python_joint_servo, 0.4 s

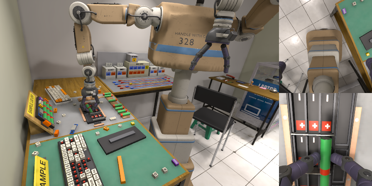R joints 3 92 -90 105 -3 -13 156, 35 -546 28, 0 0 -100, 42 -91 0, 14, tips 0 -15 146, 0 15 147. L joints 120 -13 -91 90 -81 29 -75, 283 -26 380, 0 0 -100, 0 -100 0, 126, tips 0 75 146, 0 -74 147. Torso joints 638. Base. Camera 827 -379 482, -91 14 -38, 10 99 11
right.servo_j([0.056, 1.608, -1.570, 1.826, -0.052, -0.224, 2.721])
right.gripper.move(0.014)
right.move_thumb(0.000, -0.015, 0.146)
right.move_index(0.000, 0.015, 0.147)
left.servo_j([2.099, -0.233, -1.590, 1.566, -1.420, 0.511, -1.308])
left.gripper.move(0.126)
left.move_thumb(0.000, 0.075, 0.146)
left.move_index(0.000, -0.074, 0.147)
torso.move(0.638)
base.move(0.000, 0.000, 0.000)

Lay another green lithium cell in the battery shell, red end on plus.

right.servo_j([0.056, 1.617, -1.569, 1.836, -0.053, -0.226, 2.721])
right.gripper.move(0.019)
right.move_thumb(0.000, -0.018, 0.146)
right.move_index(0.000, 0.018, 0.146)
